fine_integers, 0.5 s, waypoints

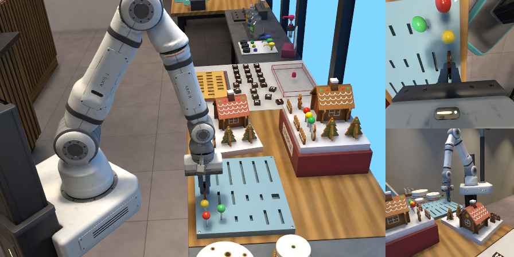R 302 -235 41, 0 -1 -100, -65 76 0, 7. Base. Camera -428 -853 874, 63 56 -54, 64 -77 -6
30152,-23501,4106,10892,-29437,82,668,0,0,0

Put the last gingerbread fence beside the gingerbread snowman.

31824,-22158,6608,11023,-29382,62,0,-4,-1,0
